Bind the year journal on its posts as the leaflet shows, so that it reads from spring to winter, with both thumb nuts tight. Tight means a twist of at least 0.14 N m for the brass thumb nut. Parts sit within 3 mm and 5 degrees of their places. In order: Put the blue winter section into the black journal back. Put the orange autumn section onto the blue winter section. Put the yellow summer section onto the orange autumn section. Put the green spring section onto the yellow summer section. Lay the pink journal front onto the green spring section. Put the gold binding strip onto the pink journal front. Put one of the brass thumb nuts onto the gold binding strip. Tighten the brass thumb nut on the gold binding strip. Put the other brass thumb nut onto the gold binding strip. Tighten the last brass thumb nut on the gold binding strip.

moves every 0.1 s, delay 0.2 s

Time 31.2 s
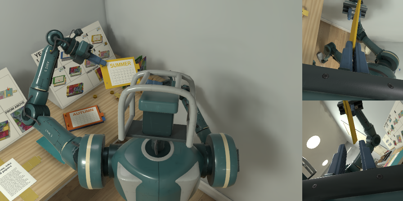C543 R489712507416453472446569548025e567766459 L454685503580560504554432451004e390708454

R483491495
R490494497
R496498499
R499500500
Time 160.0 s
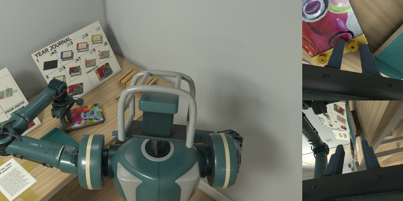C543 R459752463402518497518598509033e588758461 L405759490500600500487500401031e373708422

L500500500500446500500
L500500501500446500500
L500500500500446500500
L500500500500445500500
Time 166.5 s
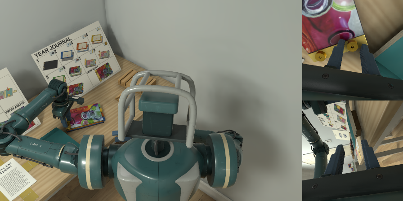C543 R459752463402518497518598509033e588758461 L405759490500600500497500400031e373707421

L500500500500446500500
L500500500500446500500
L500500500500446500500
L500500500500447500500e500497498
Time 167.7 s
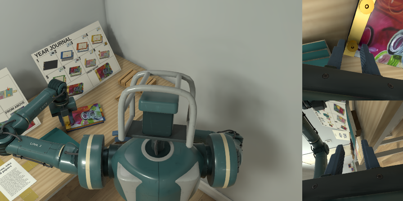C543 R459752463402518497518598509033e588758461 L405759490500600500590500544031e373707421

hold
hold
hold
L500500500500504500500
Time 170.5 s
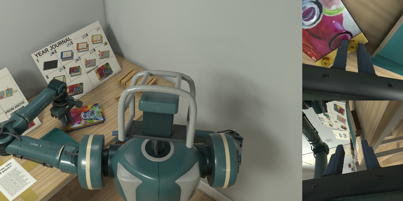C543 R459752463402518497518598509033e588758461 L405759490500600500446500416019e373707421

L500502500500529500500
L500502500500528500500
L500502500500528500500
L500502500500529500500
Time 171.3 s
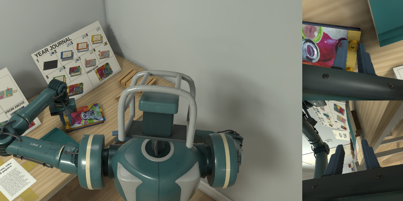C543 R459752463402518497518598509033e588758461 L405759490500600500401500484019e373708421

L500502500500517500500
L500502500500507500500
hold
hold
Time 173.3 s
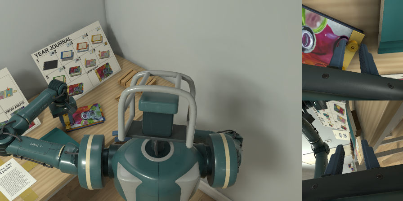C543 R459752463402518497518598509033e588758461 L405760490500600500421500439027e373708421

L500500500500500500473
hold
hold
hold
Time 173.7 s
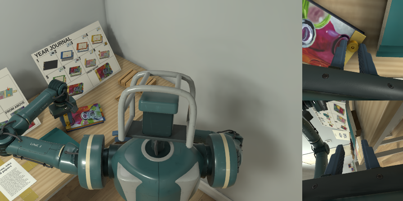C543 R459752463402518497518598509033e588758461 L405760490500600500423500437019e373708421

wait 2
L500501500500504500500
L500502500500508500500
L500502500500514500500
L500502500500518500500
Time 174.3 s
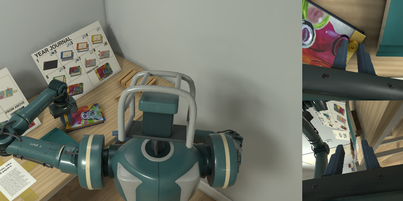C543 R459752463402518497518598509033e588758461 L405760490500600500420500441019e373708421

L500502500500513500500
hold
hold
L500502500500509500500
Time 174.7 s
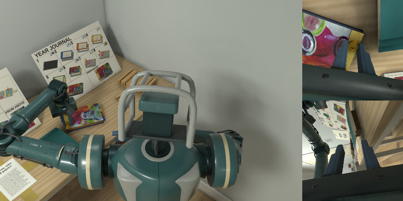C543 R459752463402518497518598509033e588758461 L405760490500600500411500454019e373708421

L500502500500515500500
L500502500500512500500
hold
hold
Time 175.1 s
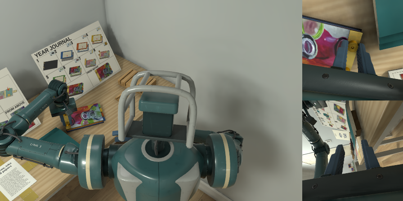C543 R459752463402518497518598509033e588758461 L405760490500600501406500466019e373708421

L500501500500501500518
L500500500
L500499500
hold
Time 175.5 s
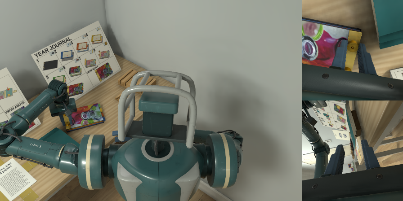C543 R459752463402518497518598509033e588758461 L405760490500600501405500468030e373708421

hold
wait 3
L500496500
L500490499
L501481497
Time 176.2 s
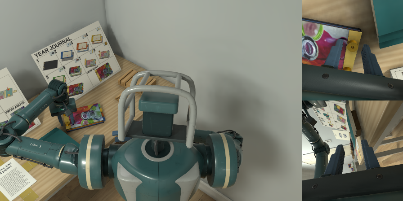C543 R459752463402518497518598509033e588758461 L405759490500600500405500468037e373708421

L503474493499500500500
L507466486e499493494
L509461480e499491492
L511460474500500499500
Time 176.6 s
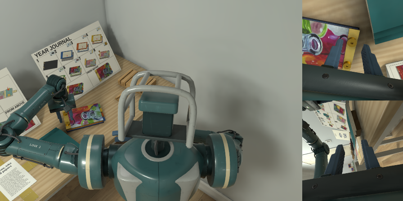C543 R459752463402518497518598509033e588758461 L406746485500600500405500468037e373706420

L511464473
L510472476
L507481483
L504490491
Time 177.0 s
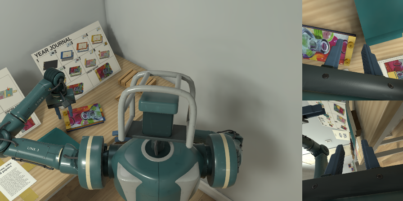C543 R459752463402518497518598509033e588758461 L410734476500600501405500468037e372705416

L502496496
L501499499
hold
hold
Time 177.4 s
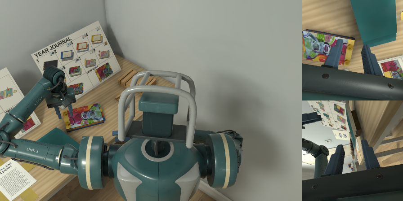C543 R459752463402518497518598509033e588758461 L411731473500600500405500468037e372704416

hold
hold
hold
hold
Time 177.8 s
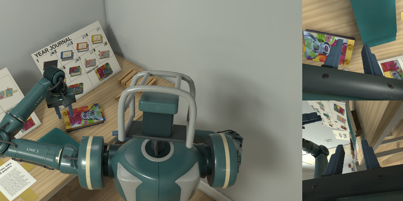C543 R459752463402518497518598509033e588758461 L411731473500600500405500468037e372704416

hold
hold
hold
hold
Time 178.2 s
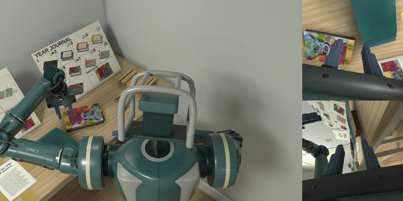C543 R459752463402518497518598509033e588758461 L411731473500600500405500468037e372704416

done
